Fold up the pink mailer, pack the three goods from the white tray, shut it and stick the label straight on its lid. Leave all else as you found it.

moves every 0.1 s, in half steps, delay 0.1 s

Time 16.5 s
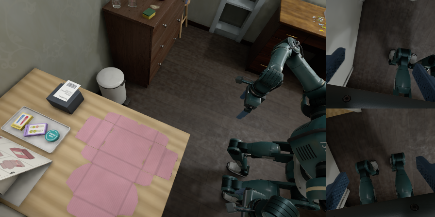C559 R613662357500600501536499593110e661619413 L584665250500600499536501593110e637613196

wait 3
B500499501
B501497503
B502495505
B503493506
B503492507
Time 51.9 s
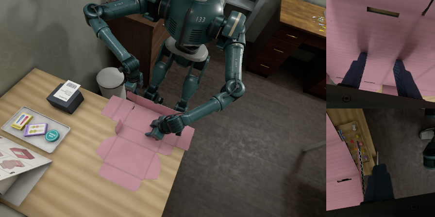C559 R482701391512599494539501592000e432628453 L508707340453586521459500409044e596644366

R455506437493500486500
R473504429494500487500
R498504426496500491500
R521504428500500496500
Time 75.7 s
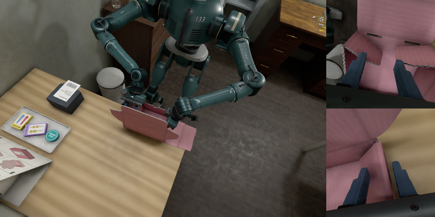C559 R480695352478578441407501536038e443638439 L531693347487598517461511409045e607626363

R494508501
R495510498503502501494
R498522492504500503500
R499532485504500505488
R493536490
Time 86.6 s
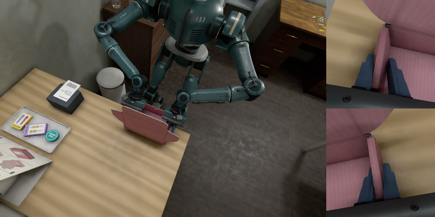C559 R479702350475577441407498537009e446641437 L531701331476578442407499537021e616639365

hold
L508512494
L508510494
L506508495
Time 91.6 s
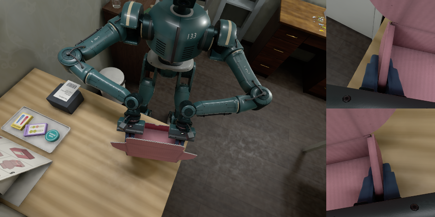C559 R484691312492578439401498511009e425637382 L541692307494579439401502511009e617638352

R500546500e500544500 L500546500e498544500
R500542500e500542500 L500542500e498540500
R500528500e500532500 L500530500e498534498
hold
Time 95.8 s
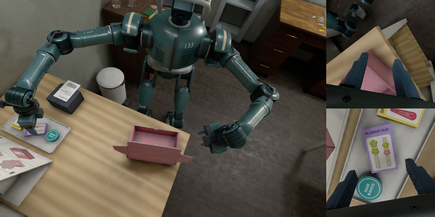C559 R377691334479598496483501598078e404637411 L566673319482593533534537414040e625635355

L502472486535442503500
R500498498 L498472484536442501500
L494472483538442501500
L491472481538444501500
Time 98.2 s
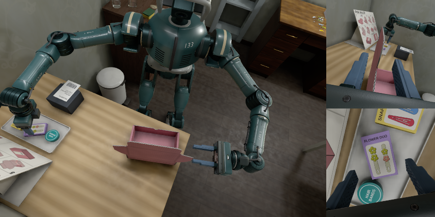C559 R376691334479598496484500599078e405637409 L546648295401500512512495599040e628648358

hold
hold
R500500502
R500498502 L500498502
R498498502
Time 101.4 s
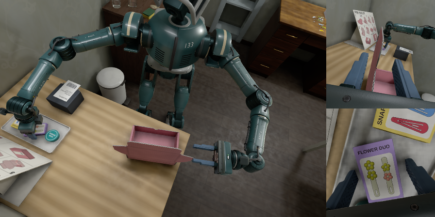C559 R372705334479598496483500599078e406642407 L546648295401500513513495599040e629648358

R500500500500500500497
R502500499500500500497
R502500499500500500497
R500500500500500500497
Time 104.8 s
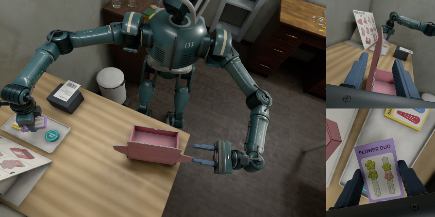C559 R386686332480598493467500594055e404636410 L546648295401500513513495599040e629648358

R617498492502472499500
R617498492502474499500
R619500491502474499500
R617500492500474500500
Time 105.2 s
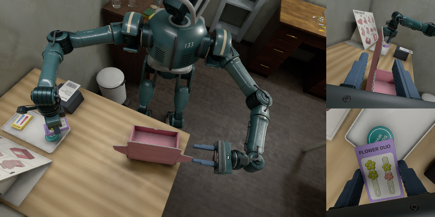C559 R410685330482598489449500586055e405637409 L546648295401500513513495599040e629648358

R617498492500474500500e513494470 Le500502500
R617498492500474500500
R617498492502472499500
R617500492502472499500
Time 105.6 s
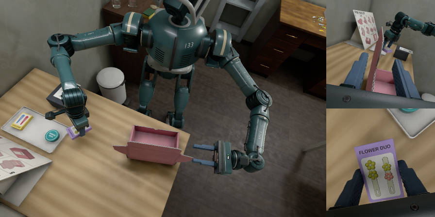C559 R432685328483598486435500576055e407636404 L546648295401500513513495599040e629649358

R617498492499474498500
R617498492499474498500
R616498490500474500500
R619498491502472499500e551492442
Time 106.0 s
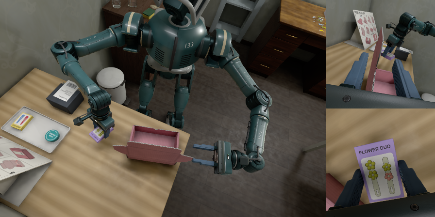C559 R456684326487598483422500562055e414636393 L546648295401500513513495599040e629649358

R617498492502472499500
R615498493500474500500
R617498492500474500500
R616498490499474498500
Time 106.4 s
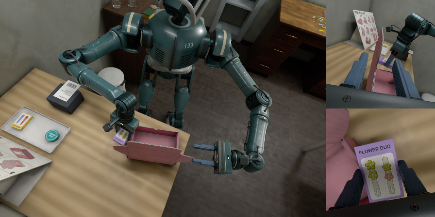C559 R484684323490598482410499543055e429635378 L546648295401500513513495599040e629649358

R617498492499472498500
R617498492500474500500
R617498492500474500500
R615498493500474500500
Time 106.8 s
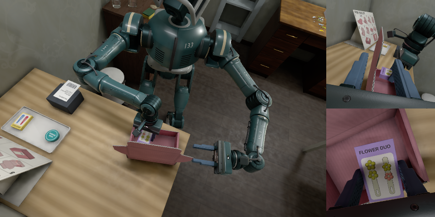C559 R509684321494598480403499525055e446635368 L546648295401500513513495599040e629649358

R608502493499474498500
R567522489499484498500
R524548486
R499566484
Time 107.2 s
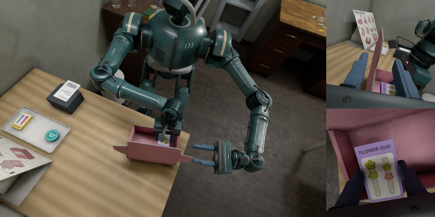C559 R524688318497598480401499513055e459637364 L546648295401500513513495599040e629649358

R496570483
R497566485
R498558487
R499542491
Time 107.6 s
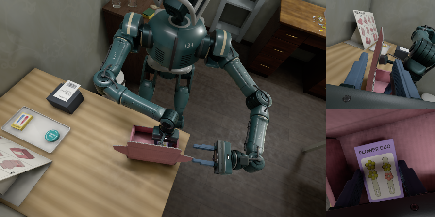C559 R523701315497598479401500513055e459642364 L546648295401500513513495599040e629649358

R499526496500500500513
R498512501
hold
hold
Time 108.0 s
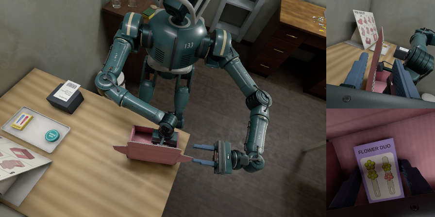C559 R523706315497598480401500513068e460645364 L546648295401500513513495599040e629649358

R500492500
R501458504
R502420511
R502396521
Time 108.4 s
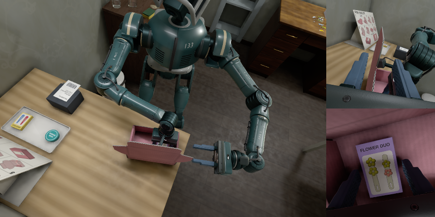C559 R523697316497598479401500513068e459641364 L546648295401500513513495599040e629649358

R494400528500502500512
R452438522502514499500
R404482511502528499500
R377506503503536498500
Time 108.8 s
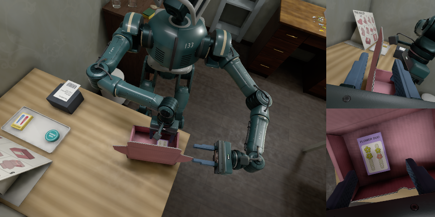C559 R514684320496598480403500523080e450634366 L546648295401500513513495599040e629649358

R375508504503536498500
R376508505503536498500
R376508505503536498500
R377508503503536498500
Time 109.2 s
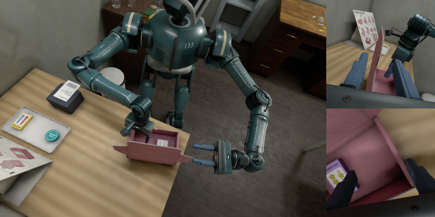C559 R491685321493598483411502545080e436636373 L546648295401500513513495599040e629649358

R378506504502536499500
R375506504502536499500
R378506504502536499500
R377508503503536498500
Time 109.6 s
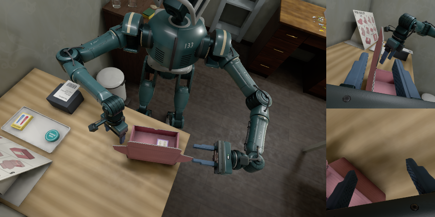C559 R465686323491599486425502566080e421637384 L546648295401500513513495599040e629649358

R378508504503536498500
R378506504502534499500
R378506504503536501500
R378506504502536499500
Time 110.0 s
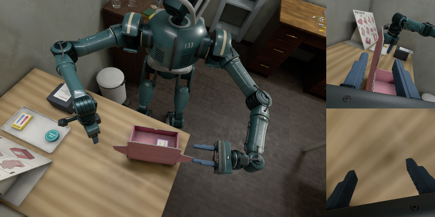C559 R439688324489599491445502583080e412638395 L546648295401500513513495599040e629649358

R378508504503536498500
R376506505502536499500
R376506505502536499500
R378506504502536499500
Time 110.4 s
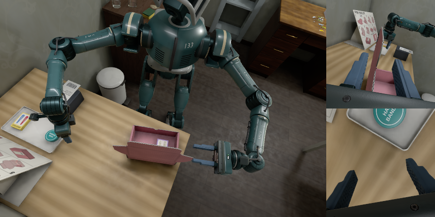C559 R413689326489599495469501595080e408639402 L546648295401500513513495599040e629649358

R387506503502532499500
R429504502502520499500
R474502501
hold
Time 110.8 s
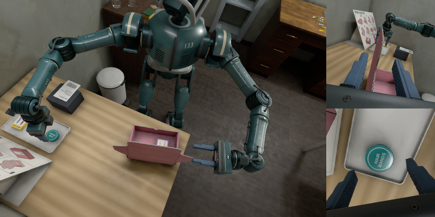C559 R394690327490600499488500599080e408639402 L546648295401500513513495599040e629649358

R502500499499500503500
hold
hold
R499526498
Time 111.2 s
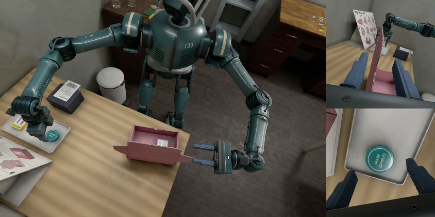C559 R394690327489599499488500599080e408639402 L546648295401500513513495599040e629649358

R494552499e501508497
R494558499e502512499
R494544499
R497538499
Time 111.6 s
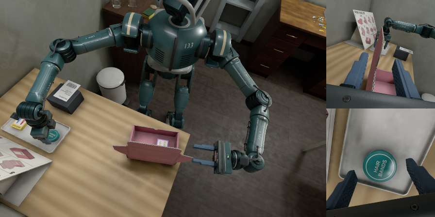C559 R393700327489599499488500599080e408641402 L546648295401500513513495599040e629649358

R496536501
R497524499
hold
hold
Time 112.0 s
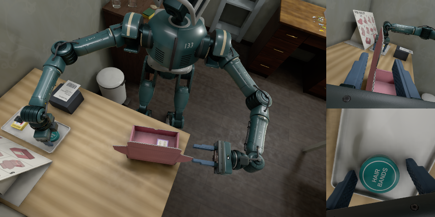C559 R393706327489599499488500599080e409643401 L546648295401500513513495599040e629649358

R500500500500500500497
hold
hold
R500500500500500500497
hold
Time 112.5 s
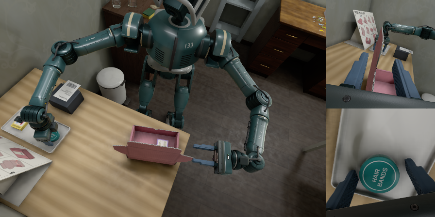C559 R393706327489599499488500599074e409643401 L546648295401500513513495599040e629649358

R500500500500500500497
hold
R500500500500500500497
hold
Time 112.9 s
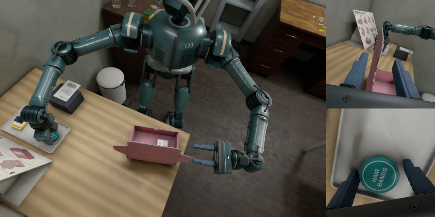C559 R393706327489599499488500599068e409643401 L546648295401500513513495599040e629649358

R500500500500500500497
hold
R500500500500500500497
hold
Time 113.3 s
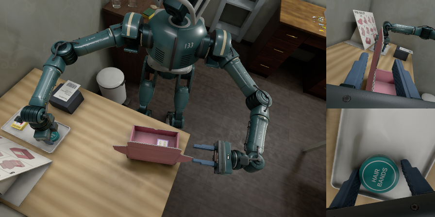C559 R393706327489599499488500599062e409643401 L546648295401500513513495599040e629649358

R500500500500500500497
hold
R500500500500500500497
hold
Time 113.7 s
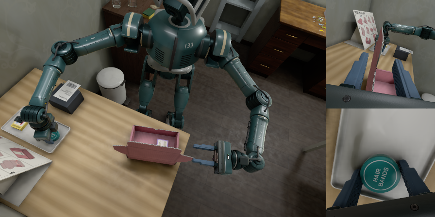C559 R393706327489599499488500599059e409643401 L546648295401500513513495599040e629649358

R500500500500500500497
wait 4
R500496500
R500482500
R500466500
R500460500
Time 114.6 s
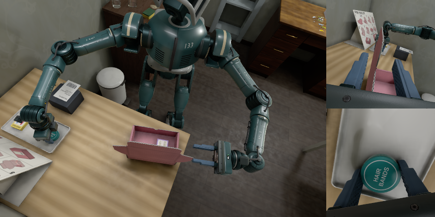C559 R393704327489599499488500599056e409643401 L546648295401500513513495599040e629649358

R500462500
R500476500
R500490500
hold
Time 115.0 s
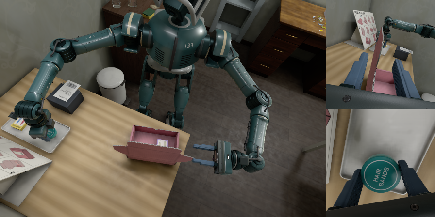C559 R393697327489599499488500599056e408640402 L546648295401500513513495599040e629649358

hold
R519462499500490500500
R542428498500480500500
R577438500500476500500
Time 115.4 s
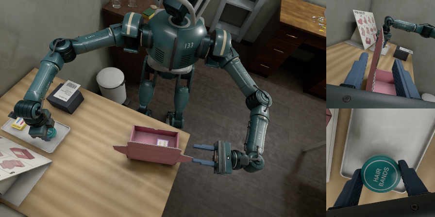C559 R395692326489599498483500599056e408638402 L546648295401500513513494599040e629649358

R607474498500476500500
R621496498500476500500
R624498499502476499500
R624498499502476499500
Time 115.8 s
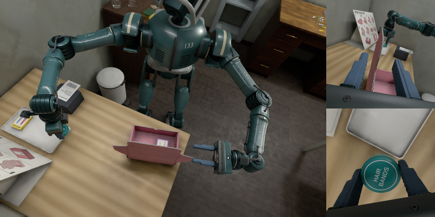C559 R417686326489599496466500594056e409637401 L546648295401500513513495599040e629649358

R624496499499476498500
R624496499499476498500e526494463 Le500500500
R624496499502476499500e534492453
R623496497502476499500e541492449
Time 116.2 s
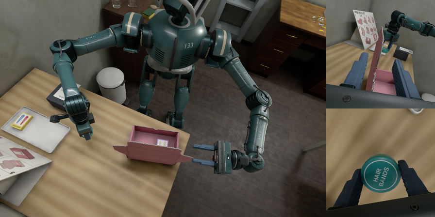C559 R443685325490599494450500587056e414636393 L546648295401500513513495599040e629649358

R623498497500476500500
R624496499500476500500
R624494499500476500500
R621496498499476498500
